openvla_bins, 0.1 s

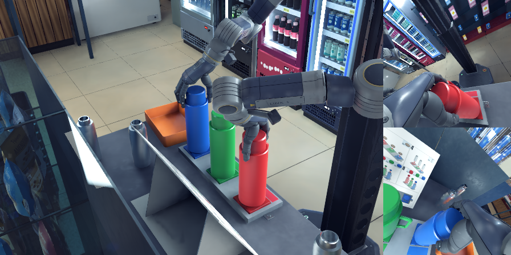R 15 -85 1268, 5 83 56, -97 17 -16, 68, tips 15 6 125, 21 91 125, 4 89 125, -13 84 121, -28 86 109. L 167 53 1048, 5 83 55, -57 48 -67, 69, tips 15 -3 125, 21 -87 125, 4 -87 125, -13 -81 122, -27 -83 109. Base. Camera 844, -6 -83 -55

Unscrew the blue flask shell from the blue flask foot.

128 128 128 126 96 107 142 128 128 128 128 128 128 128 128 128 128 128 128 128 128 128 128 128 128 125 94 105 144 128 128 128 128 128 128 128 128 128 128 128 128 128 128 128 128 128 128
